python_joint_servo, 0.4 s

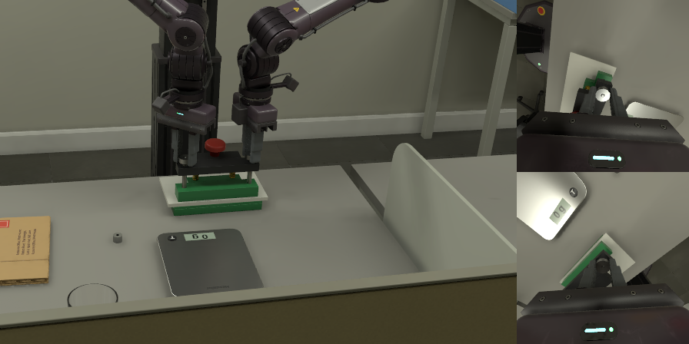R joints 84 22 -124 96 -54 -9 23, 409 -99 125, 0 0 -100, -66 -75 0, 23. L joints 62 20 -94 86 -74 -25 77, 409 42 126, 0 0 -100, 97 24 0, 24. Torso joints 870. Base. Camera 1963 -413 917, -85 26 -46, 26 96 7
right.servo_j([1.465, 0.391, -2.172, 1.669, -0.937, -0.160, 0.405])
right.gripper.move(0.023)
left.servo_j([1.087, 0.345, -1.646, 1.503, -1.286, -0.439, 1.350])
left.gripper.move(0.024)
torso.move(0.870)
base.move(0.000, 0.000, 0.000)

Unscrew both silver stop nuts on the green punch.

right.servo_j([1.468, 0.383, -2.181, 1.665, -0.933, -0.154, -0.542])
right.gripper.move(0.000)
left.servo_j([1.078, 0.340, -1.635, 1.491, -1.292, -0.445, 2.292])
left.gripper.move(0.000)
torso.move(0.871)
